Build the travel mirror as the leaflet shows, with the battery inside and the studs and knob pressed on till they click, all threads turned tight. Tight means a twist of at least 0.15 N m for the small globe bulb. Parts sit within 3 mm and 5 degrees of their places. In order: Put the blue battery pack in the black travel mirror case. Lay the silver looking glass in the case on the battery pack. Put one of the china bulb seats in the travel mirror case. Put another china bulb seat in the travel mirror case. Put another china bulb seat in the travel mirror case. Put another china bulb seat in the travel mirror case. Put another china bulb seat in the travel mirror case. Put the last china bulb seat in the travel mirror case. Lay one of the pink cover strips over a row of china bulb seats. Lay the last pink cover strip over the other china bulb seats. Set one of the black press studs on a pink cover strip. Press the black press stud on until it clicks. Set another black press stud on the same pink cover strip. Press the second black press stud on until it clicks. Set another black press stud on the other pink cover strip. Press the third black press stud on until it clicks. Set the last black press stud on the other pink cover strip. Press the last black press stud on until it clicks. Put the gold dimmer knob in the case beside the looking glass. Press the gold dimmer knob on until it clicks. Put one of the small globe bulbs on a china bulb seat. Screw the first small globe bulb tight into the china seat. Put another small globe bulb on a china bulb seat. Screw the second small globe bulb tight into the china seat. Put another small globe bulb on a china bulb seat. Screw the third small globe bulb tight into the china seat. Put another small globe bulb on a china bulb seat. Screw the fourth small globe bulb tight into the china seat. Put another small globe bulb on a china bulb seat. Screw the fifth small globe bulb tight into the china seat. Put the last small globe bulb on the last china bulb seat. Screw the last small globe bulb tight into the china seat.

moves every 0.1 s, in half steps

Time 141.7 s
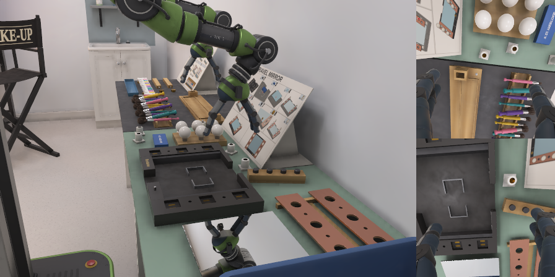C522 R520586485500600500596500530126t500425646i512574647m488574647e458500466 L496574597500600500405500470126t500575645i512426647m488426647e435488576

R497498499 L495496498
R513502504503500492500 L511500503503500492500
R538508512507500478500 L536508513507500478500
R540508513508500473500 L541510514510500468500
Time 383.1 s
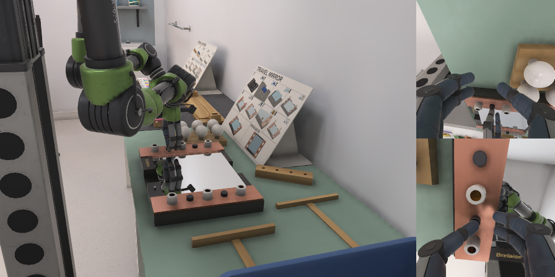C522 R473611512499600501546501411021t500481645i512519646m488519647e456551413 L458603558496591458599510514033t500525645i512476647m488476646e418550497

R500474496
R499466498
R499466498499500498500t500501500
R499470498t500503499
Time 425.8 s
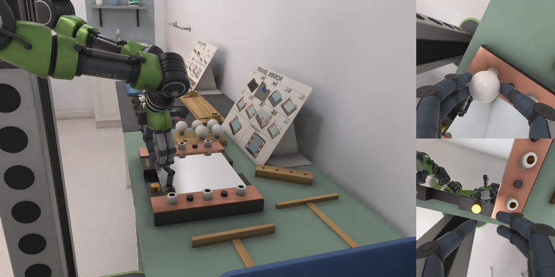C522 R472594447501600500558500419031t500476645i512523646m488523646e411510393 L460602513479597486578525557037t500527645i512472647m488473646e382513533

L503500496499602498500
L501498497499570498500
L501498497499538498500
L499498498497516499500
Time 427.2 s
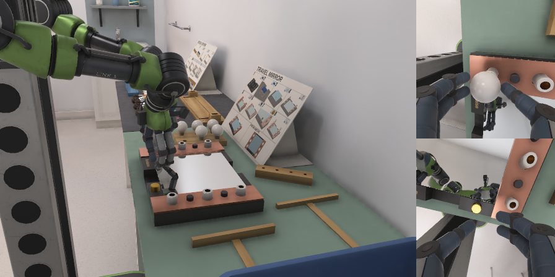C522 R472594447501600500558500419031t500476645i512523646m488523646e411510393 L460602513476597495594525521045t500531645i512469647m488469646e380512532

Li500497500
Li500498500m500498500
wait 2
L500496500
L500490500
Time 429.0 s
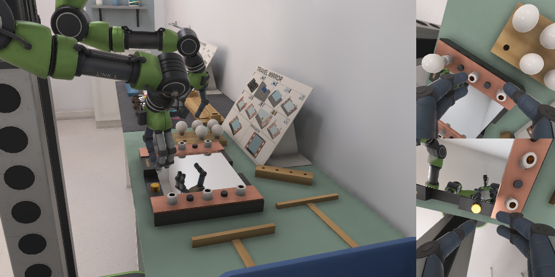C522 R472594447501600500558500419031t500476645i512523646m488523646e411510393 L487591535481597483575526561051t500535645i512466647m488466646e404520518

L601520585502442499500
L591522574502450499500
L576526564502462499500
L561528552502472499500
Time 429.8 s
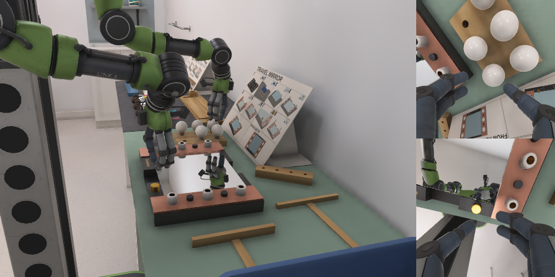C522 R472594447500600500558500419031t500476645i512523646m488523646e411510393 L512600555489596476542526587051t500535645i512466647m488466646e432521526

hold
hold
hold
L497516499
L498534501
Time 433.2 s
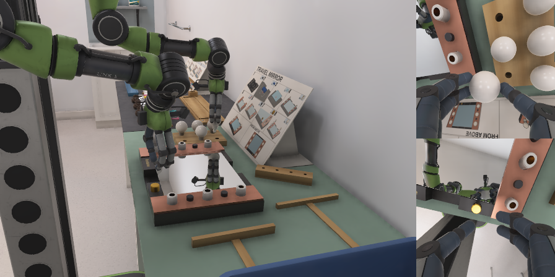C522 R472594447500600500558500419031t500476645i512523646m488523646e411510393 L509598546501597474499526597038t500528645i512473647m488473646e428521524

L480474445498410501500
L479478443498410501500
L479480443498410501500
L477482440498412501500
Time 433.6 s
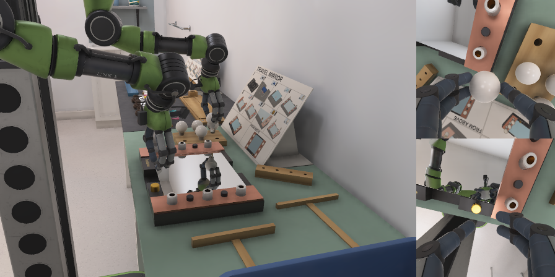C522 R472594447500600500558500419031t500476645i512523646m488523646e411510393 L506595536514597478450526583038t500528645i512473647m488473646e423522522

L477488435498416501500
L477496435498424501500
L481510447498448501500
L487522466498472501500
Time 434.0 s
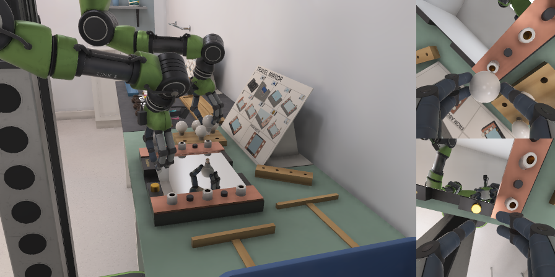C522 R472594447501600500558500419031t500476645i512523646m488523646e411510393 L503594526522597485422526557038t500528645i512473647m488473646e420522522

L493520483
hold
hold
hold
hold
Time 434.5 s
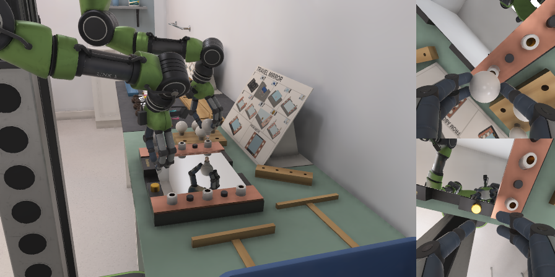C522 R472594447501600500558500419031t500476645i512523646m488523646e411510393 L503597525522596485420526555038t500528645i512473647m488473646e420522522

L500502500
L501504502
L501506502
L499508503
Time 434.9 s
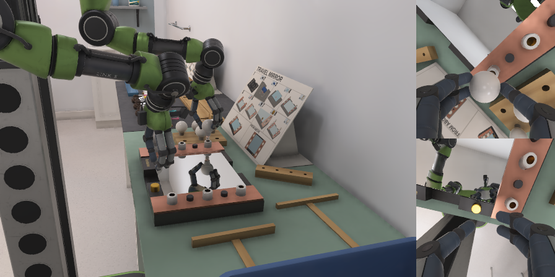C522 R472594447501600500558500419031t500476645i512523646m488523646e411510393 L503597525522596485420526555038t500528645i512473647m488473646e420522522

L498510501
L498510501
L500510500
L500512500
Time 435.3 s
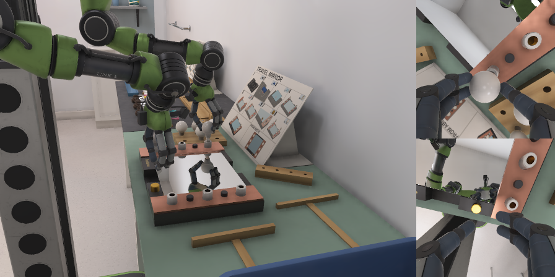C522 R472594447501600500558500419031t500476645i512523646m488523646e411510393 L503599525522596485421526555038t500528645i512473647m488473646e421522522

L497512499
L497512499
L497508499
L498506501
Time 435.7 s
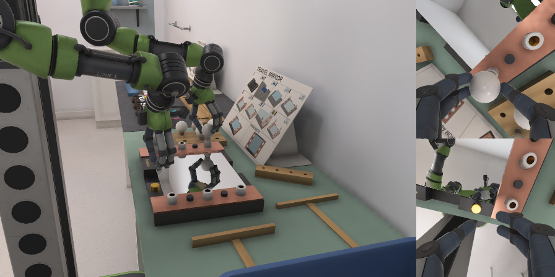C522 R472594447501600500558500419031t500476645i512523646m488523646e411510393 L503601525522596485421526555038t500528645i512473647m488473646e421522522

hold
hold
hold
L500502500500520500500t500489498i500510498m500509498
L501502502500544500500t500488497m500510497
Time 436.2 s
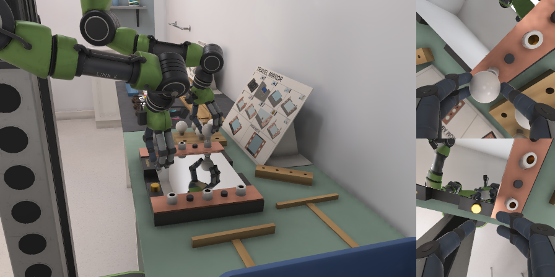C522 R472594447501600500558500419031t500476645i512523646m488523646e411510393 L503601525521596484424527559038t500528645i512473647m488473646e421522522

L501502502500578500500i500511497
L504502503500602500500
L504502503500620500500
L505502502502630499500
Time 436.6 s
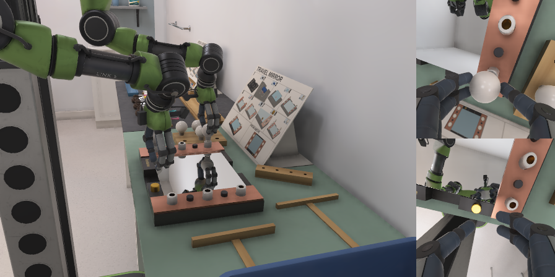C522 R472594447501600500558500419031t500476645i512523646m488523646e411510393 L503601525508596474469528591037t500528645i512473646m488474646e421522522

L505502502502634499500
L504500500502636499500
L504500500502636499500
L505502497502636499500
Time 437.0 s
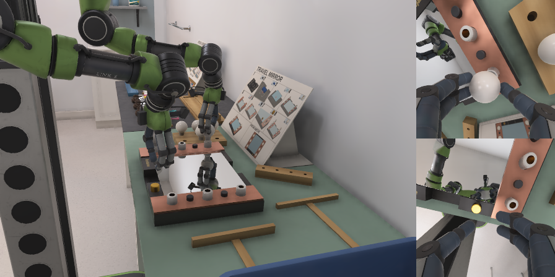C522 R472594447501600500558500419031t500476645i512523646m488523646e411510393 L504601525487596476544527586037t500528645i512473646m488474646e420522522

L505502497501632497500
L504500498499626498500
L502500499499606498500
L502500499499582498500
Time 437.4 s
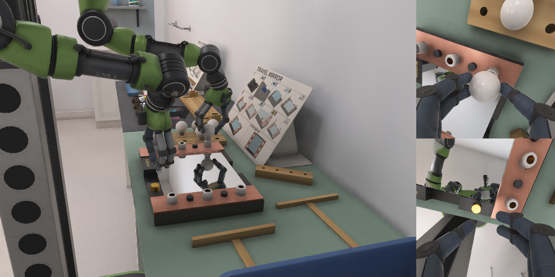C522 R472594447501600500558500419031t500476645i512523646m488523646e411510393 L504602525475596490589527537037t500528645i512473646m488473646e419522522

L502500499501550497500
hold
hold
hold
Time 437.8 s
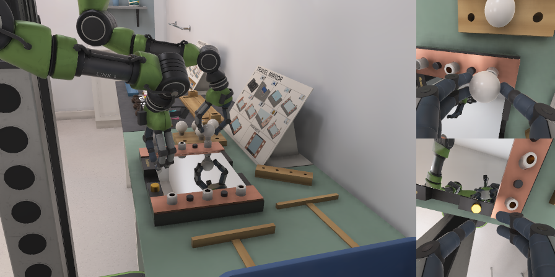C522 R472594447501600500558500419031t500476645i512523646m488523646e411510393 L504602525474596494594527523037t500528645i512473646m488473646e419522522

hold
L499500503500494500500t500494499i500505499m500505499
L499500503500486500500t500501500i500501500m500501500
L499500503500474500500t500502500i500499500m500499500
L499500503500460500500t500503500i500497500m500498500
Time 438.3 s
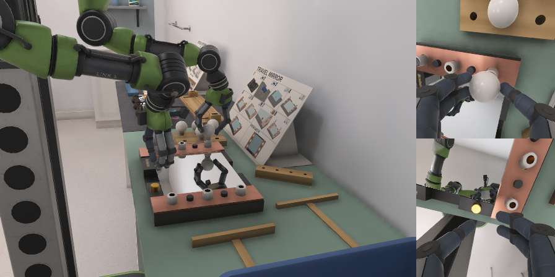C522 R472594447501600500558500419031t500476645i512523646m488523646e411510393 L504601525474596492592527529040t500529645i512472647m488472646e419522522

L497500504500434500500m500498500
L497498504500410500500
L495498503500388500500t500501500m500499500
L495498503500374500500
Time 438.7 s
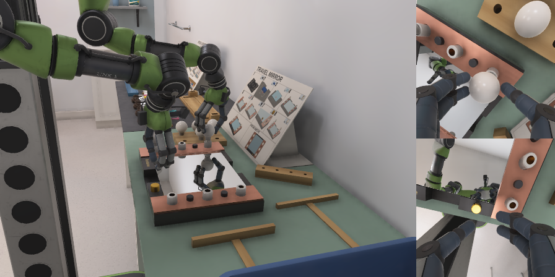C522 R472594447501600500558500419031t500476645i512523646m488523646e411510393 L504601525480596481569527567044t500531645i512469646m488470646e419522522

L495500503501364502500
L495500503501362502500t500501500i500499500m500499500
L496500502503360501500
L496500500503362501500
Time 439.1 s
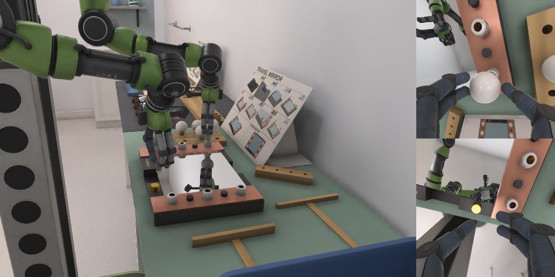C522 R472594447501600500558500419031t500476645i512523646m488523646e411510393 L503601525497596472509528596045t500532645i512469646m488470646e420522522

L496500500501362502500t500501500
L495500498501362502500
L495500498501362502500
L494498497501362502500
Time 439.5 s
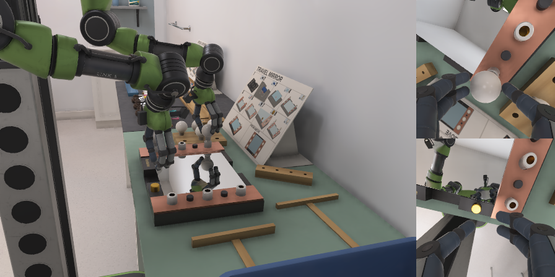C522 R472594447501600500558500419031t500476645i512523646m488523646e411510393 L503602525520596481429527565047t500533645i512468646m488469646e421522522

L495498496498362501500
L495498496498362501500
L498500496498362501500
L498500496499360503500
